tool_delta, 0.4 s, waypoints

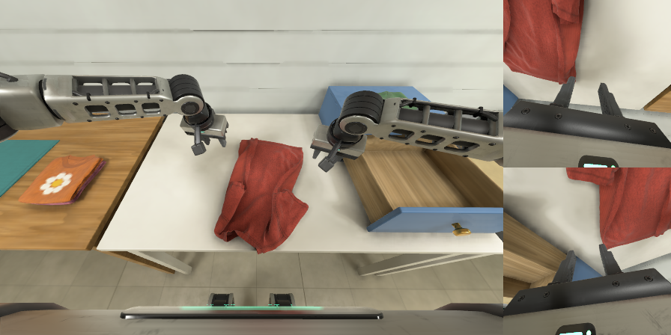R 220 374 337, 11 94 33, -93 -2 36, 44. L -116 370 399, 8 93 35, -98 1 19, 44. Base. Head 0 52. Camera 1325, 0 78 62, 100 0 0

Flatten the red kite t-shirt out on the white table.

R644501558510529533500 L604453565499528499500 B500500500
